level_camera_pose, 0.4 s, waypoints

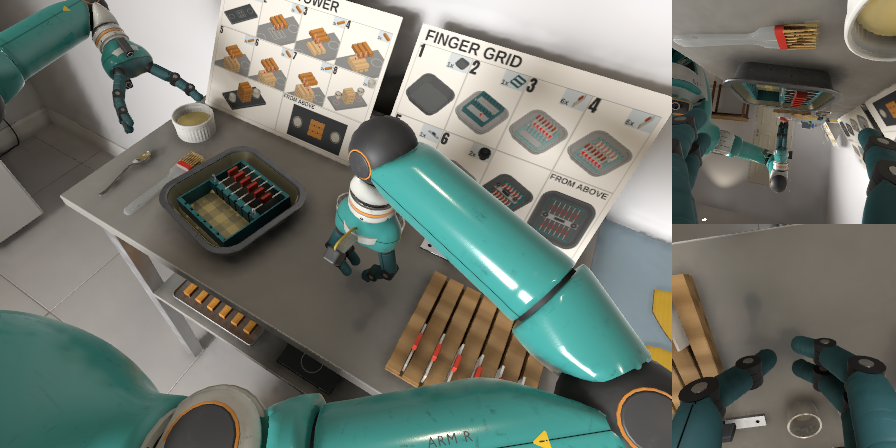R 54 507 322, -2 100 2, -81 -3 59, 12, tips 0 -15 145, 12 14 147, -12 14 147. L -318 471 655, 62 49 -62, 68 6 73, 126, tips 0 75 146, 12 -73 146, -12 -73 146. Camera 594, 3 78 63, 100 -4 0
R514627331498600502419497559012t500500500i500500500m500500500 L421618414562549438568506573126t500500500i500500500m500500500

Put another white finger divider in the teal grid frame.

R535628307500600501414499552013t500501500i500501500m500501500
